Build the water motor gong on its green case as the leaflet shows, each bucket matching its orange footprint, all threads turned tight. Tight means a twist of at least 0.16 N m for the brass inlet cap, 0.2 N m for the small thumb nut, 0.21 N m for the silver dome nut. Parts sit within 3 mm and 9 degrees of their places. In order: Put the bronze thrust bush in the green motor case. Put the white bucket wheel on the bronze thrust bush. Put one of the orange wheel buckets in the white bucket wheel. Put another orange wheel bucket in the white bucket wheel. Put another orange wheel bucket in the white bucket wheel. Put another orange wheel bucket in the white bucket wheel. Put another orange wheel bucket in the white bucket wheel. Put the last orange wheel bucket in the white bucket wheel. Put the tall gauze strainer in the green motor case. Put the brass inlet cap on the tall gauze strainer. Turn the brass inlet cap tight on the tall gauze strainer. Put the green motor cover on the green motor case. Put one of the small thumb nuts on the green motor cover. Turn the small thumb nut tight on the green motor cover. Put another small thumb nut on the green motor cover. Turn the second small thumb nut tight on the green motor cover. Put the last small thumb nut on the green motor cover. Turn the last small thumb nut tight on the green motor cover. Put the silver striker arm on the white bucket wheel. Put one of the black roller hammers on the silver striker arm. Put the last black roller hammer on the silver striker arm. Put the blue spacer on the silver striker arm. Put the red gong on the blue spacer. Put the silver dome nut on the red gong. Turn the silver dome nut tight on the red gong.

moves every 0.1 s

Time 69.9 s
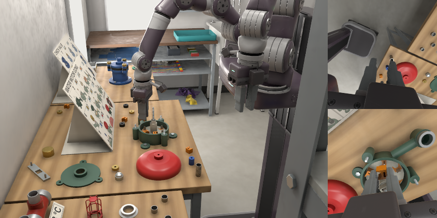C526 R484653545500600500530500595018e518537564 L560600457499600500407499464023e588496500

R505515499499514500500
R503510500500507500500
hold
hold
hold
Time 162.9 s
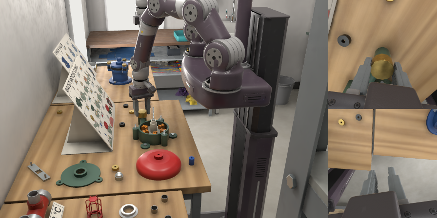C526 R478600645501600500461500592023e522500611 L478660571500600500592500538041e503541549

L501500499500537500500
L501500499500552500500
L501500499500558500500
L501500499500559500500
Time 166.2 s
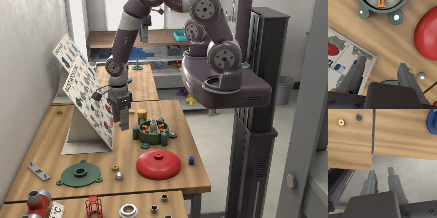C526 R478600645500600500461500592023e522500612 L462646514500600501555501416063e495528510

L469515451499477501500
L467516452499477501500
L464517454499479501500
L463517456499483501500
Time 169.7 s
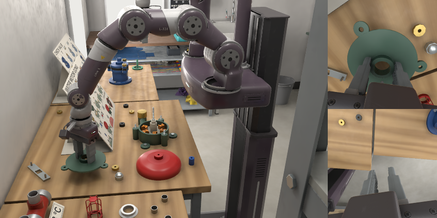C526 R478600644501600500461500592023e522500611 L440655480498600500585502447043e484544490

L546465523500509499500
L547469527500511499500
L547473531500512498500
L545476534501512498500
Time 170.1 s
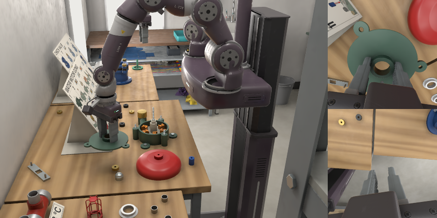C526 R478600645501600500461500592023e522500612 L458642491498600499576501435043e497526497

L544478537501511499500
L542479540501511499500
L539482543501512499500
L537484546500512499500
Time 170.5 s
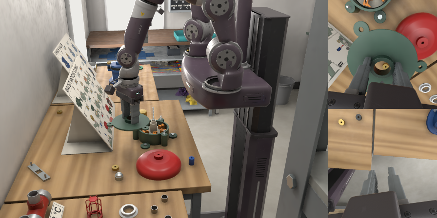C526 R478600645501600500461500592023e522501612 L476634509498600500563501423043e510515507

L534487548500511499500
L531490550501510499500
L526495549501508499500
L520500545501505499500
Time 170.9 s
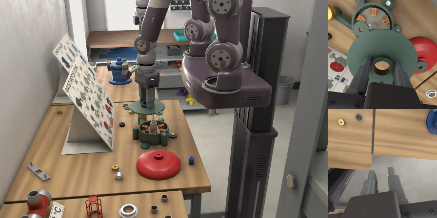C526 R478600645501600500461500592023e522501612 L488630530499600499552500414043e519511518

L514506536501503499500
L508511523
L504514512
L502514504
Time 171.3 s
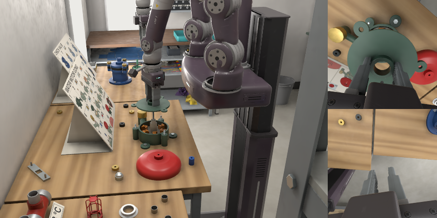C526 R478600645501600500461500592023e522500612 L492634541499600500549500413043e518514526

L501516500
L501520499
L501521499
L501519499
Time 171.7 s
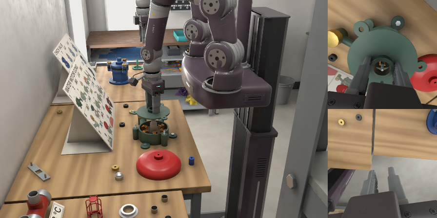C526 R478600645501600500461500592023e522500612 L492643542500600500549500413043e512520529

L501514499
L501509499
L501504499
hold
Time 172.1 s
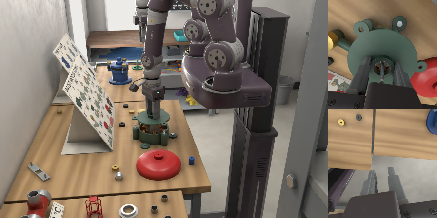C526 R478600645501600500461500592023e522500612 L492648542500600500549500413043e510524531

hold
hold
L501503499
L501508499501501501500
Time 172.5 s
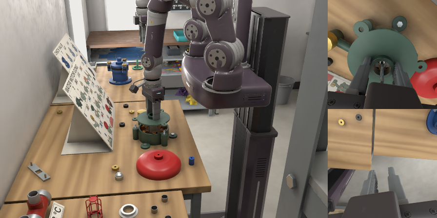C526 R478600645501600500461500592023e522500612 L492649542499600500549500413043e509525531

L501510499
L501510499
L501509499
L501508499
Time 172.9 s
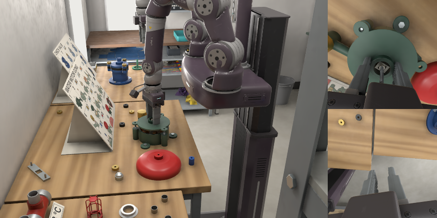C526 R478600645501600500461500592023e522500612 L492654542499600501549501413043e507529532

L501504499
L501501499
hold
hold
L501502499
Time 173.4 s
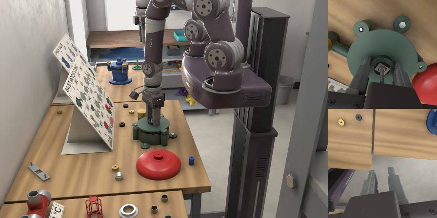C526 R478600645501600500461500592023e522500612 L492655542499600501549501413043e506530533

L501506499
L501507499
L501505499
L501502500
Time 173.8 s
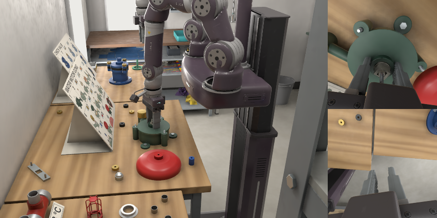C526 R478600645501600500461500592023e522500612 L492658542499600501549501413043e505533534

hold
hold
R501499499500500500517 L501500499500500500511
hold
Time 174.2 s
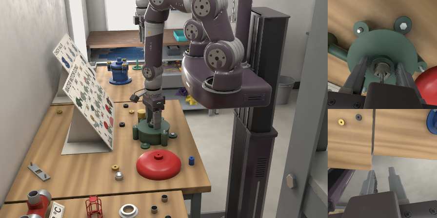C526 R478600645501600500461500592039e522501612 L492658542499600501549501413054e504533534

hold
hold
R499499498 L500498498
R491500496500504500500 L499488496500498500500
R481502494500509500500 L496476493500496500500
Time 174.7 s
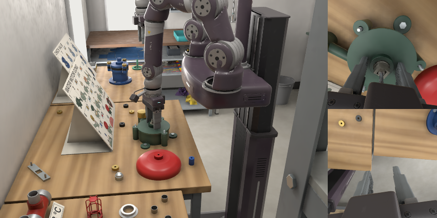C526 R477600644501600500463500593040e521501612 L492656541499600501550501413054e505531533

R473506492500520501500 L491466484500488500500
R470511490500531501500 L488461475500480500500
R470513490500539501500 L487462469500471499500
R471514491500542501500 L488465466500464499500
